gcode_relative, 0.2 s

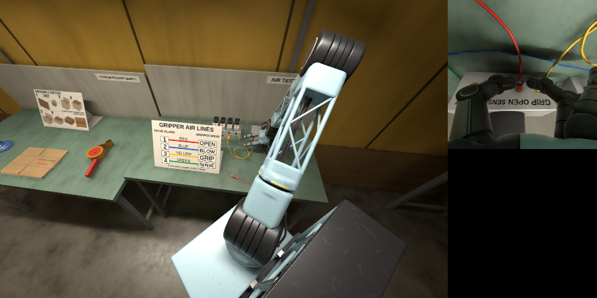R 457 -543 869, 36 -24 -90, 65 75 6, 17, tips 0 -22 158, 30 125 156, 0 18 160, -30 125 157. Base. Camera 2 154 1710, 52 -41 -75, -62 -78 0

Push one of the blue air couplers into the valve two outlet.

G91 G1 X-2.8 Y8.6 Z17.3 A0.0 B0.0 C0.0 S14.7
